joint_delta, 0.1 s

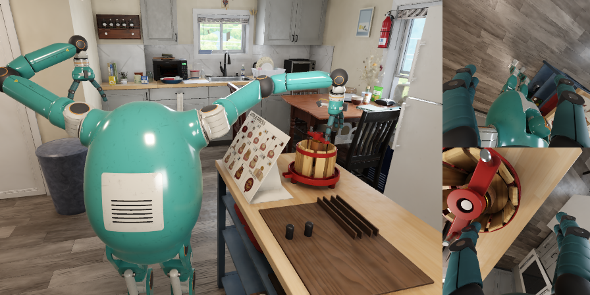R joints 109 60 96 72 85 95 111, 233 -756 226, 13 -10 -99, 76 -63 16, 126, tips 0 -71 147, 12 74 147, -12 74 147. L joints 124 99 -73 115 -55 110 0, 323 323 339, 0 0 -100, 64 -77 0, 126, tips 0 75 145, 12 -74 147, -12 -74 147. Torso joints 466. Base. Camera -942 -246 605, 93 -2 -36, -2 -100 1

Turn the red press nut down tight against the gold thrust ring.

R502495497515497503495500t500487494i500501500m500500500 L500503500501500500498500 B500500500
